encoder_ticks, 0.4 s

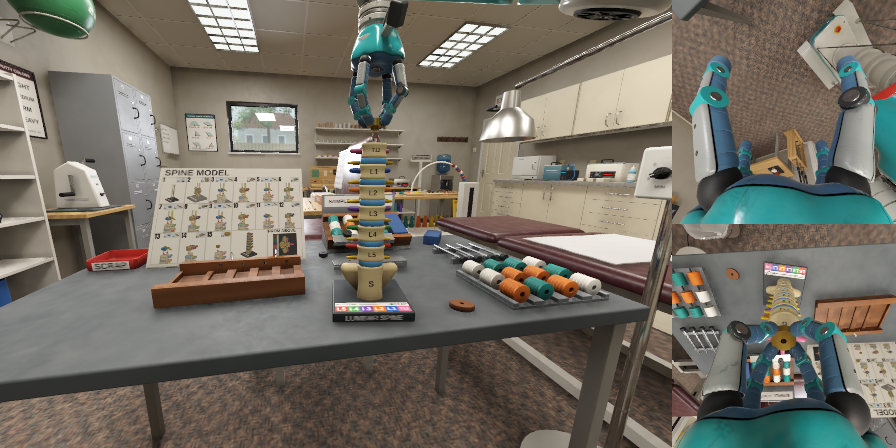R joints 107 62 -75 74 -72 106 -168, 526 -297 336, 0 0 -100, 90 43 0, 22, tips 0 -18 123, 18 0 122, 0 17 123, -18 0 123. L joints 97 77 -57 119 -62 104 -20, 361 259 308, 0 0 -100, 0 -100 0, 126, tips 0 73 123, 73 0 123, 0 -73 123, -73 0 123. Torso joints 342. Base. Head -27 11. Camera 161 -42 247, 88 -44 -19, -45 -89 0
3270,2756,1195,2893,1230,3256,138,22,0,-18,123,18,0,122,0,17,123,-18,0,123,3157,2919,1398,3402,1343,3230,1816,126,0,73,123,73,0,123,0,-73,123,-73,0,123,342,0,0,2048,1744,2174

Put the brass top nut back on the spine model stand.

3258,2759,1195,2907,1227,3243,146,7,0,-8,118,4,-1,115,-1,2,116,-2,-1,116,3157,2920,1398,3403,1343,3230,1817,126,0,73,123,73,0,123,0,-73,123,-73,0,123,342,0,0,2048,1744,2175
